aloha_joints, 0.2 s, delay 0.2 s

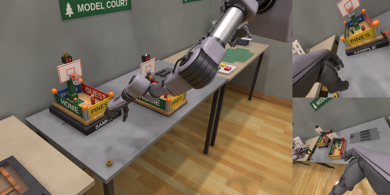R joints 1 50 128 97 -82 44, 349 -212 410, -57 67 -48, 82 38 -43, 96, tips 15 -12 123, 26 105 124, 5 106 125, -16 106 122, -40 102 103. L joints -37 54 95 6 -40 84, 299 614 158, 0 -1 -100, -68 -73 0, 41, tips 15 -19 124, 23 -74 125, 5 -75 125, -11 -40 66, -27 -37 59. Torso joints 662. Base. Camera -505 947 753, 75 -45 -49, -51 -86 1
[-0.648, 0.946, 1.649, 0.097, -0.705, 1.462, 0.43, 0.015, -0.019, 0.124, 0.023, -0.074, 0.125, 0.005, -0.075, 0.125, -0.011, -0.040, 0.066, -0.027, -0.037, 0.059, 0.009, 0.876, 2.235, 1.689, -1.434, 0.768, 1.00, 0.015, -0.012, 0.123, 0.026, 0.105, 0.124, 0.005, 0.106, 0.125, -0.016, 0.106, 0.122, -0.040, 0.102, 0.103, 0.662, 0.000, 0.000, 0.000]

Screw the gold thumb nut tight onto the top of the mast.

[-0.631, 0.890, 1.464, 0.061, -0.729, 1.684, 0.43, 0.015, -0.019, 0.124, 0.023, -0.074, 0.125, 0.005, -0.075, 0.125, -0.011, -0.039, 0.066, -0.027, -0.037, 0.059, 0.009, 0.877, 2.235, 1.689, -1.433, 0.767, 1.00, 0.015, -0.012, 0.123, 0.026, 0.105, 0.124, 0.005, 0.106, 0.125, -0.016, 0.106, 0.122, -0.040, 0.102, 0.103, 0.662, 0.000, 0.000, 0.000]
